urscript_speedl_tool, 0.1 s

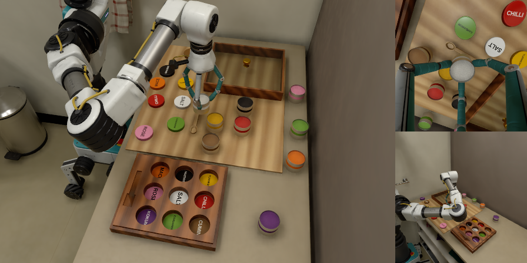R 7 761 748, 0 100 0, 19 0 98, 47, tips 0 -28 197, 26 17 199, -26 16 198. Base. Camera 870, 0 78 63, 100 1 0

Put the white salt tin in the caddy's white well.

speedl(in_tool([0.007, -0.243, -0.004, 0.00, 0.00, 0.00]), a=5)
rq_move(209)
set_thumb([0.000, 0.018, -0.001])
set_index([-0.018, -0.022, -0.020])
set_middle([0.021, -0.010, -0.020])
set_base([0.000, 0.000, 0.00])
